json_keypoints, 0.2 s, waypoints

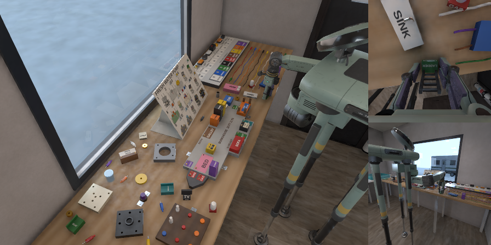R 516 -229 821, 0 0 -100, 13 -99 0, 45. Base. Camera -72 1039 1814, 53 -50 -69, -69 -72 0
{"arm": {"points": [516.1, -229.6, 940.9, 512.0, -197.1, 820.9, 520.6, -261.7, 820.8]}, "base": [0.0, 0.0, 0.000]}

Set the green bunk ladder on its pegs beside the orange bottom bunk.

{"arm": {"points": [516.0, -229.7, 941.1, 513.2, -206.1, 821.1, 519.4, -252.8, 821.1]}, "base": [0.1, -0.2, 0.000]}
